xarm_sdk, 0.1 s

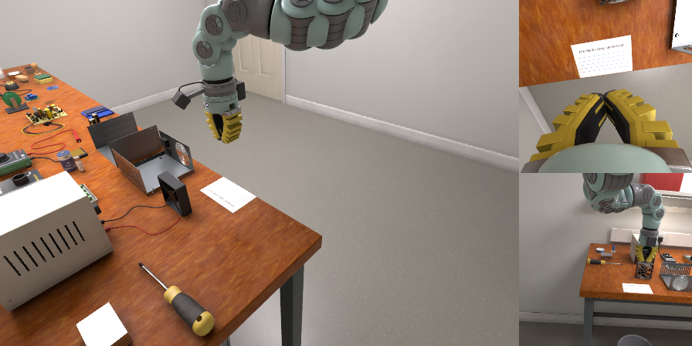R 301 -307 952, 1 1 -100, -71 -71 -1, 0. Camera 891 -213 1252, -82 -4 -57, 0 100 -6
arm.set_servo_cartesian([301.4, -306.6, 952.2, -179.4, -0.2, -44.9])
arm.set_gripper_position(0)

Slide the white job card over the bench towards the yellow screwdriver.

arm.set_servo_cartesian([301.4, -306.6, 930.2, -179.4, -0.2, -44.9])
arm.set_gripper_position(3)
